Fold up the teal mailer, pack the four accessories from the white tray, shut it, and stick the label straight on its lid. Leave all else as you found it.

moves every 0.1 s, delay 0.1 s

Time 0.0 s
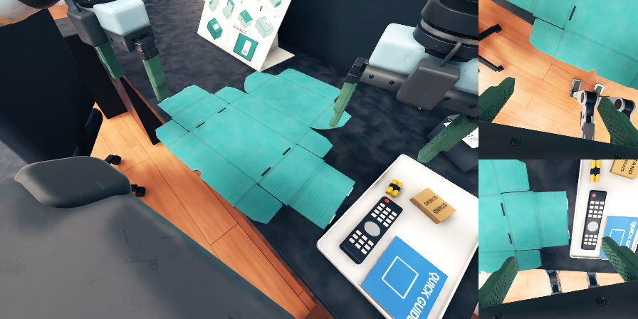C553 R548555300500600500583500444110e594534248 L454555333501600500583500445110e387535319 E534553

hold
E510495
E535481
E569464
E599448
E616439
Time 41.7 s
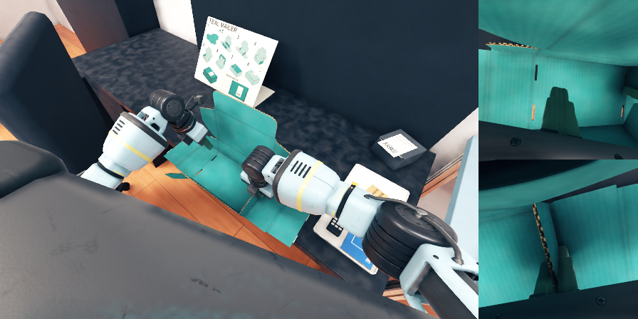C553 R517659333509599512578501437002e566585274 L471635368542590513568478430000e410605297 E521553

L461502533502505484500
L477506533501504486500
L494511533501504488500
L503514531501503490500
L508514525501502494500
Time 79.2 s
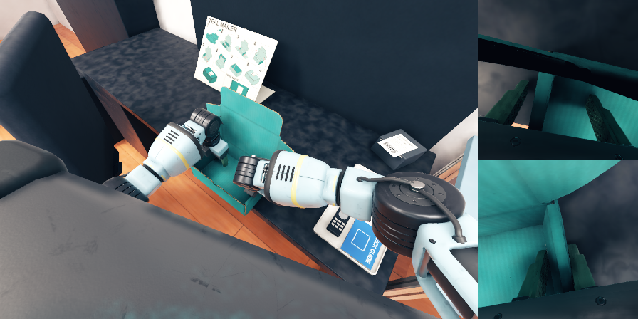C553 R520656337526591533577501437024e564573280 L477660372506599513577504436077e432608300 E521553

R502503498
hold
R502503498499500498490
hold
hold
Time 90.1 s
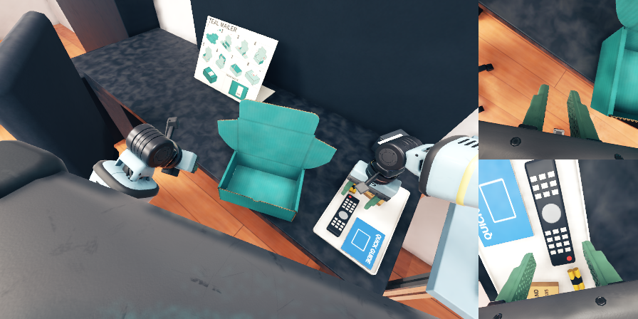C553 R589649322496600495426500567062e613556261 L461631343514591540594500467026e410619269 E521553

R500520499e493510503
R500511500
R500503500500500500473
L500501500
hold
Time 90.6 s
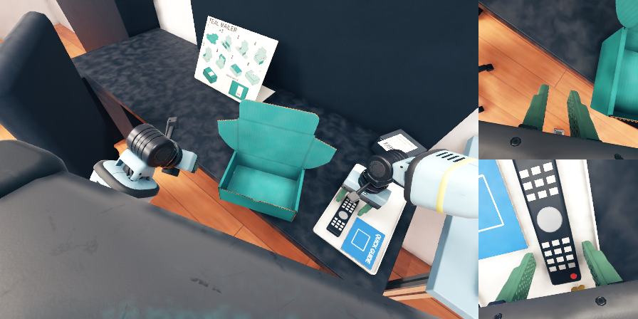C553 R589659322495600494427500568058e610562263 L461632343514591540594500467026e410619269 E521553

R500500500
R500498500
R500488500
R500475500500501500500
R500460498500504500500
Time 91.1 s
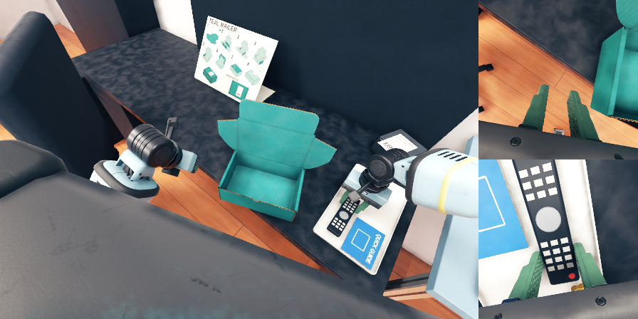C553 R589656322495600495427500568041e611561262 L461632343514591540594500467026e410619269 E521553

R500451492500508500500e518467488
R498457476500516500500e523466480
R492470463499524501500e524474474
R474483471499527501500e511485487
R455491487500528501500e494492508
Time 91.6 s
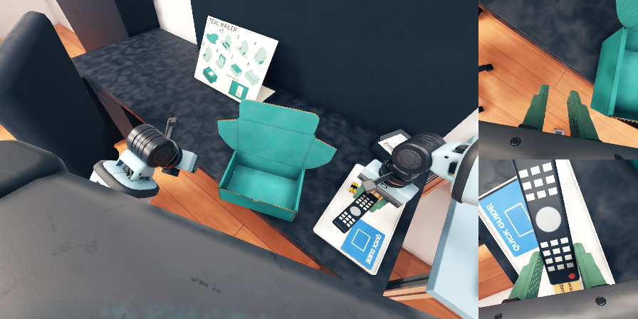C553 R588635312495600497445500583041e622545253 L461632343514591540594500467026e410619269 E521553

R444497499499527500500e483497521
R442498506499527500500e476499527
R444498509500528500500e472500529
R445500511501528500500e469503529
R446502516501527501500e464506529
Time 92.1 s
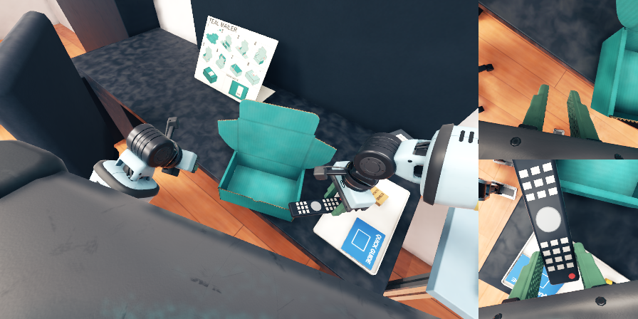C553 R560632311494600499494500600041e613543263 L461631343514591540594500467026e410619269 E521553

R447503521500525501500e460507528
R449505524500518500500e456510526
R452506524500509500500e455513523
R460504521e463510516
R472504514
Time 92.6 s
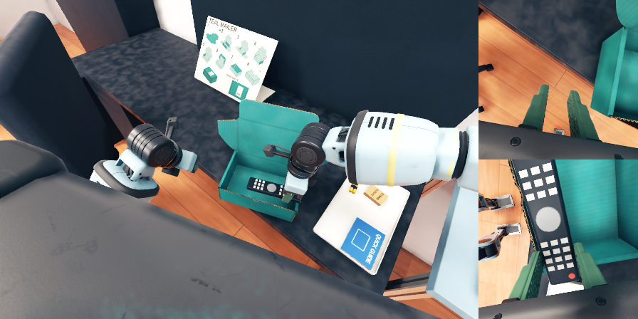C553 R531635322494600501531501595041e590548278 L461632343514591540594500467026e410619269 E521553

R486501508
hold
hold
hold
R500500500
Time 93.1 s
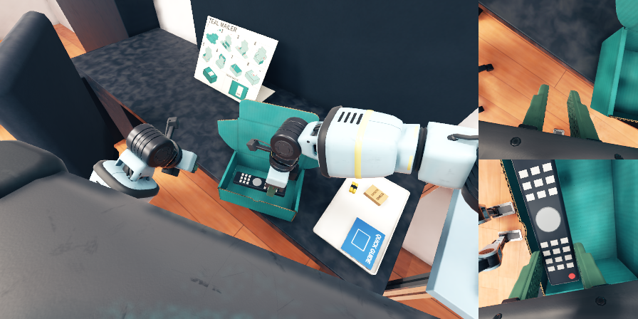C553 R523635326493600502532501595041e582550281 L461631343514591540594500467026e410619269 E521553

hold
R500500499
R500499498
hold
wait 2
R500507500
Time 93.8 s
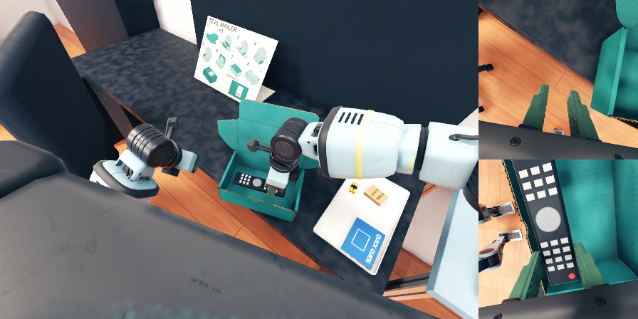C553 R523635326494600502532500595041e583550281 L461631343514591540594500467026e410619269 E521553

R500516500
R499526500
R499531500501500500500
R500534499e491519499
R500533499e491519499
